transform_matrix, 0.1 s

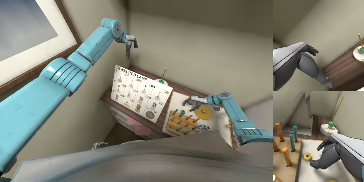R 340 -439 60, -21 38 -90, 87 49 0, 26, tips 15 18 125, 15 75 126, 7 43 75. L 656 -57 355, 10 -11 -99, -80 58 -15, 96, tips 15 12 123, 21 -106 124, 4 -106 125. Base. Camera 99 -10 701, 57 -8 -82, -14 -99 0
right matrix: -0.445 0.870 -0.212 0.340 0.783 0.493 0.380 -0.439 0.435 0.003 -0.900 0.060; gripper: 0.026; thumb: 0.015 0.018 0.125; index: 0.015 0.075 0.126; middle: 0.007 0.043 0.075
left matrix: -0.590 -0.801 0.103 0.656 -0.807 0.580 -0.112 -0.057 0.030 -0.149 -0.988 0.355; gripper: 0.096; thumb: 0.015 0.012 0.123; index: 0.021 -0.106 0.124; middle: 0.004 -0.106 0.125
base: 0.000 0.000 0.000

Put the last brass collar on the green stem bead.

right matrix: -0.444 0.870 -0.214 0.339 0.783 0.493 0.380 -0.436 0.436 0.001 -0.900 0.057; thumb: 0.014 0.018 0.125; index: 0.015 0.076 0.126
left matrix: -0.590 -0.801 0.103 0.655 -0.807 0.580 -0.112 -0.057 0.030 -0.149 -0.988 0.356
